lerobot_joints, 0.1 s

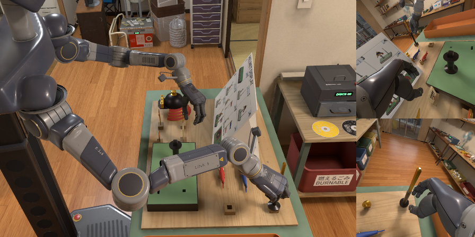R joints 43 70 -77 56 45 -54 65, 702 -357 140, 20 25 -95, 76 -65 -1, 28, tips 15 26 124, 24 68 125, 6 68 125, -10 40 66, -22 39 60. L joints 35 60 -75 82 79 -60 -13, 531 32 152, -12 -21 -97, -61 79 -10, 36, tips 15 -21 124, 24 -72 125, 6 -72 125, -10 -40 66, -21 -39 60. Torso joints 618. Base. Camera 310 -951 975, 13 77 -63, 98 -19 -3
{"right_j1.pos": 43.4, "right_j2.pos": 70.2, "right_j3.pos": -77.2, "right_j4.pos": 55.9, "right_j5.pos": 44.6, "right_j6.pos": -54.2, "right_j7.pos": 64.5, "right_grip.pos": 29, "right_thumb_x.pos": 15.2, "right_thumb_y.pos": 25.6, "right_thumb_z.pos": 124.4, "right_index_x.pos": 23.5, "right_index_y.pos": 68.1, "right_index_z.pos": 125.3, "right_middle_x.pos": 6.2, "right_middle_y.pos": 68.4, "right_middle_z.pos": 124.9, "right_ring_x.pos": -9.7, "right_ring_y.pos": 40.0, "right_ring_z.pos": 66.1, "right_little_x.pos": -21.5, "right_little_y.pos": 39.1, "right_little_z.pos": 59.6, "left_j1.pos": 35.5, "left_j2.pos": 59.9, "left_j3.pos": -74.7, "left_j4.pos": 81.8, "left_j5.pos": 79.4, "left_j6.pos": -59.8, "left_j7.pos": -13.3, "left_grip.pos": 37, "left_thumb_x.pos": 15.1, "left_thumb_y.pos": -21.4, "left_thumb_z.pos": 124.4, "left_index_x.pos": 23.7, "left_index_y.pos": -72.3, "left_index_z.pos": 125.5, "left_middle_x.pos": 5.8, "left_middle_y.pos": -71.9, "left_middle_z.pos": 125.3, "left_ring_x.pos": -9.9, "left_ring_y.pos": -40.2, "left_ring_z.pos": 66.1, "left_little_x.pos": -20.9, "left_little_y.pos": -38.7, "left_little_z.pos": 60.0, "t1.pos": 617.5, "forward.pos": 0.0, "left.pos": 0.0, "turn_left.pos": 0.0}

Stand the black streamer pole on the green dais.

{"right_j1.pos": 38.8, "right_j2.pos": 68.1, "right_j3.pos": -77.0, "right_j4.pos": 47.4, "right_j5.pos": 43.2, "right_j6.pos": -49.2, "right_j7.pos": 63.5, "right_grip.pos": 29, "right_thumb_x.pos": 15.1, "right_thumb_y.pos": 25.5, "right_thumb_z.pos": 124.4, "right_index_x.pos": 23.5, "right_index_y.pos": 68.1, "right_index_z.pos": 125.3, "right_middle_x.pos": 6.5, "right_middle_y.pos": 69.1, "right_middle_z.pos": 125.2, "right_ring_x.pos": -9.8, "right_ring_y.pos": 40.0, "right_ring_z.pos": 66.1, "right_little_x.pos": -21.2, "right_little_y.pos": 38.9, "right_little_z.pos": 60.2, "left_j1.pos": 35.5, "left_j2.pos": 59.9, "left_j3.pos": -74.7, "left_j4.pos": 81.9, "left_j5.pos": 79.4, "left_j6.pos": -59.8, "left_j7.pos": -13.2, "left_grip.pos": 37, "left_thumb_x.pos": 15.2, "left_thumb_y.pos": -20.9, "left_thumb_z.pos": 124.6, "left_index_x.pos": 23.8, "left_index_y.pos": -72.1, "left_index_z.pos": 124.7, "left_middle_x.pos": 5.8, "left_middle_y.pos": -72.1, "left_middle_z.pos": 125.4, "left_ring_x.pos": -10.0, "left_ring_y.pos": -40.1, "left_ring_z.pos": 66.6, "left_little_x.pos": -20.5, "left_little_y.pos": -38.7, "left_little_z.pos": 60.1, "t1.pos": 617.6, "forward.pos": -0.1, "left.pos": 0.1, "turn_left.pos": 0.0}
